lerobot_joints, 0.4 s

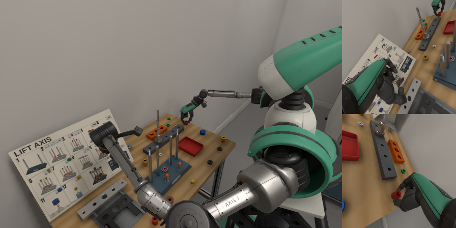R joints 43 63 -40 88 80 -52 -23, 560 -345 785, 0 -2 -100, 83 55 -1, 9, tips 15 31 124, 15 64 125, 7 45 63, -10 42 56, -22 42 51. L joints 75 56 -50 84 89 -73 -24, 600 277 964, 0 -1 -100, -71 71 -1, 27, tips 16 -18 106, 16 -76 107, 6 -44 74, -10 -41 66, -21 -39 60. Torso joints 212. Base. Camera 160 678 1498, 39 -77 -51, -89 -46 1
{"right_j1.pos": 43.0, "right_j2.pos": 62.7, "right_j3.pos": -39.9, "right_j4.pos": 88.0, "right_j5.pos": 80.5, "right_j6.pos": -52.1, "right_j7.pos": -23.2, "right_grip.pos": 9, "right_thumb_x.pos": 15.2, "right_thumb_y.pos": 30.7, "right_thumb_z.pos": 123.8, "right_index_x.pos": 15.3, "right_index_y.pos": 64.2, "right_index_z.pos": 124.8, "right_middle_x.pos": 6.6, "right_middle_y.pos": 45.0, "right_middle_z.pos": 62.9, "right_ring_x.pos": -10.5, "right_ring_y.pos": 41.9, "right_ring_z.pos": 56.1, "right_little_x.pos": -22.0, "right_little_y.pos": 41.8, "right_little_z.pos": 50.7, "left_j1.pos": 75.3, "left_j2.pos": 55.7, "left_j3.pos": -50.4, "left_j4.pos": 83.8, "left_j5.pos": 89.2, "left_j6.pos": -72.9, "left_j7.pos": -24.0, "left_grip.pos": 29, "left_thumb_x.pos": 15.9, "left_thumb_y.pos": -17.6, "left_thumb_z.pos": 106.3, "left_index_x.pos": 16.3, "left_index_y.pos": -76.3, "left_index_z.pos": 107.5, "left_middle_x.pos": 6.3, "left_middle_y.pos": -43.7, "left_middle_z.pos": 74.3, "left_ring_x.pos": -9.8, "left_ring_y.pos": -40.6, "left_ring_z.pos": 66.0, "left_little_x.pos": -21.1, "left_little_y.pos": -38.8, "left_little_z.pos": 59.7, "t1.pos": 211.6, "forward.pos": 0.0, "left.pos": 0.0, "turn_left.pos": 0.0}

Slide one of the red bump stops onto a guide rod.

{"right_j1.pos": 45.1, "right_j2.pos": 64.5, "right_j3.pos": -39.0, "right_j4.pos": 93.7, "right_j5.pos": 79.0, "right_j6.pos": -55.7, "right_j7.pos": -17.3, "right_grip.pos": 0, "right_thumb_x.pos": 15.9, "right_thumb_y.pos": 39.5, "right_thumb_z.pos": 121.4, "right_index_x.pos": 16.9, "right_index_y.pos": 56.2, "right_index_z.pos": 122.6, "right_middle_x.pos": 6.5, "right_middle_y.pos": 45.0, "right_middle_z.pos": 62.8, "right_ring_x.pos": -10.5, "right_ring_y.pos": 41.8, "right_ring_z.pos": 55.8, "right_little_x.pos": -21.5, "right_little_y.pos": 41.9, "right_little_z.pos": 50.5, "left_j1.pos": 75.3, "left_j2.pos": 55.7, "left_j3.pos": -50.4, "left_j4.pos": 83.8, "left_j5.pos": 89.2, "left_j6.pos": -72.9, "left_j7.pos": -24.0, "left_grip.pos": 29, "left_thumb_x.pos": 15.6, "left_thumb_y.pos": -17.3, "left_thumb_z.pos": 106.1, "left_index_x.pos": 16.4, "left_index_y.pos": -76.6, "left_index_z.pos": 107.9, "left_middle_x.pos": 6.3, "left_middle_y.pos": -43.7, "left_middle_z.pos": 74.4, "left_ring_x.pos": -9.7, "left_ring_y.pos": -40.8, "left_ring_z.pos": 65.3, "left_little_x.pos": -20.9, "left_little_y.pos": -38.7, "left_little_z.pos": 59.8, "t1.pos": 211.6, "forward.pos": -0.1, "left.pos": 0.0, "turn_left.pos": 0.0}
